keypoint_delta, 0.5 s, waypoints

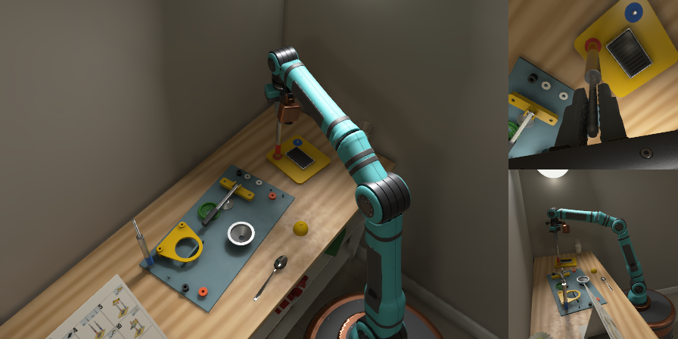R 91 1083 1166, 0 100 0, 97 0 26, 12. Base. Camera 1347, 0 77 64, 100 0 0

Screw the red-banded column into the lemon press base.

R500500500511500509490500490 B500500500
